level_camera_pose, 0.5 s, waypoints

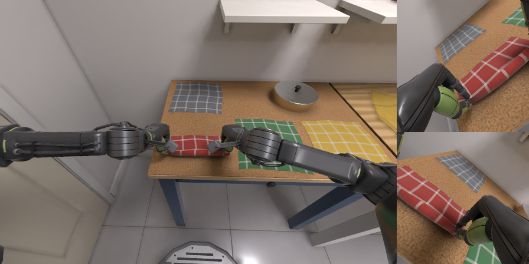R 90 464 342, -10 99 12, -13 -13 98, 0, tips 16 35 125, 19 49 125, 6 45 63, -10 43 56, -22 42 51. L -109 464 348, 11 99 12, -19 14 -97, 1, tips 15 -28 124, 18 -43 123, 6 -45 63, -10 -43 56, -22 -42 51. Base. Head 2 48. Camera 1307, 0 74 67, 100 0 0
R523616335490599512487487598000t500500500i500500500m500500500r500500500l500500500 L473616337511599512481514403001t500500500i500500500m500500500r500500500l500500500 B500500500 E500500

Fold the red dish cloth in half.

R522620329490598515487484598000t501514496i500488495 L472620330512598515481517403000t501489498i501506497m500501501 E500499
